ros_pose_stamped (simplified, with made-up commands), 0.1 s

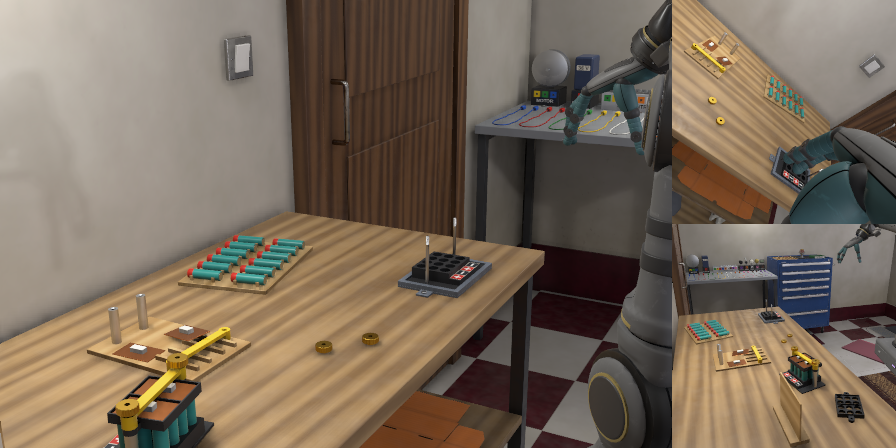R 274 -275 336, 0 0 -100, 100 0 0, 81, tips 13 -10 103, 18 89 104, 3 90 105. Base. Camera -225 722 573, 67 -68 -30, -72 -70 -3
pose: {position: {x: 0.2743, y: -0.2749, z: 0.3357}, orientation: {x: 0.707, y: 0.707, z: -0.001, w: 0.000}}
gripper: {position: 0.0806}
thumb: {thumb_x: 0.0126, thumb_y: -0.0103, thumb_z: 0.1033}
index: {index_x: 0.0178, index_y: 0.0890, index_z: 0.1043}
middle: {middle_x: 0.0034, middle_y: 0.0896, middle_z: 0.1053}
base: {forward: 0.0000, left: 0.0000, turn_left: 0.000}

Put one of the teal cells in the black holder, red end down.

pose: {position: {x: 0.2742, y: -0.2749, z: 0.3358}, orientation: {x: 0.707, y: 0.707, z: -0.001, w: 0.000}}
index: {index_x: 0.0169, index_y: 0.0890, index_z: 0.1043}
middle: {middle_x: 0.0034, middle_y: 0.0811, middle_z: 0.1048}
